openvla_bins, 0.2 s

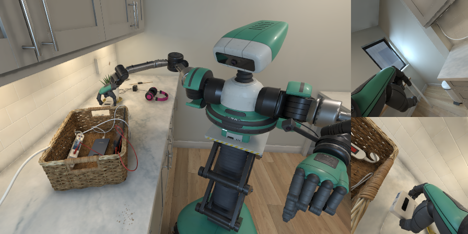R -387 -76 1128, -2 77 64, -100 -4 2, 54, tips 15 11 125, 23 80 125, 6 80 125, -10 43 56, -22 42 51. L 216 180 368, -42 91 3, 60 25 76, 17, tips 15 -24 125, 15 -69 125, 6 -44 74, -10 -40 66, -22 -39 59. Base. Camera 1494, 1 -88 -47

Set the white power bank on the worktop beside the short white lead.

127 133 120 128 126 127 104 128 128 128 128 128 128 128 128 128 128 128 128 128 128 128 128 128 128 128 128 128 45 128 128 128 128 128 128 128 128 128 128 128 128 128 128 128 127 127 125
